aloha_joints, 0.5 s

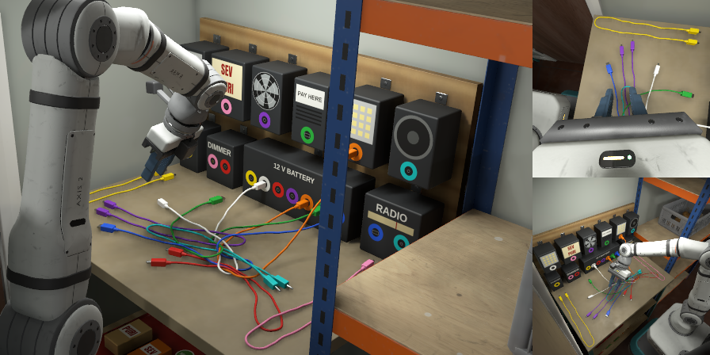R joints -22 8 112 35 62 -100, 431 270 142, -13 49 -86, 97 25 -1, 29. Torso joints 341. Camera -288 -744 667, 65 64 -40, 71 -70 4
[-0.383, 0.133, 1.949, 0.607, 1.077, -1.740, 0.26, 0.341]

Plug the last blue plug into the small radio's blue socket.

[-0.585, 0.235, 2.049, 0.680, 0.898, -1.865, 0.26, 0.341]
